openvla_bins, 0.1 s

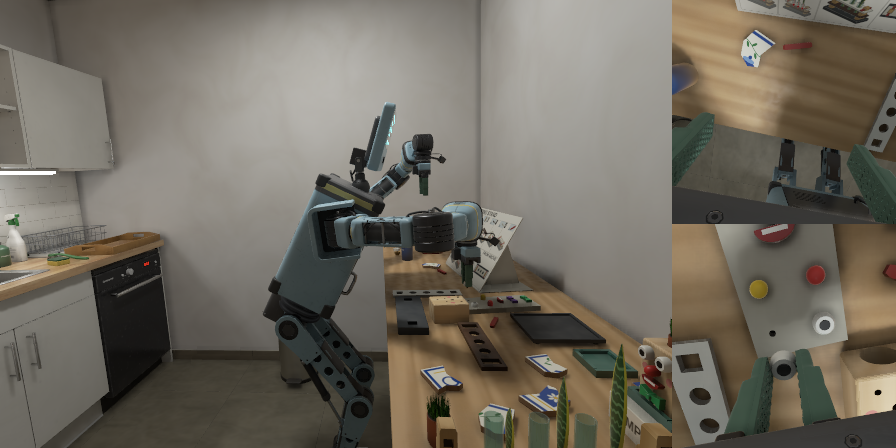R 424 186 1161, 6 99 13, 0 13 -99, 21. L 376 -137 1537, 6 99 14, -11 15 -98, 110. Base. Camera 451, -5 -99 -14

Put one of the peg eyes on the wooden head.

119 126 114 127 129 129 0 128 128 128 128 128 128 255 128 128 128
